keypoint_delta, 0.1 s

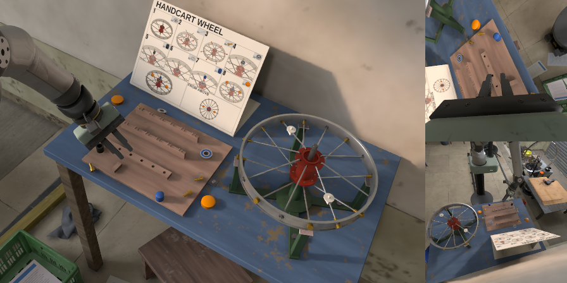R -155 834 687, 55 84 -7, -70 41 -59, 19. Camera 916, 6 75 66, 100 -9 0

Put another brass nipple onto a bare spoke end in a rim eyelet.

R474503480467522521461518526
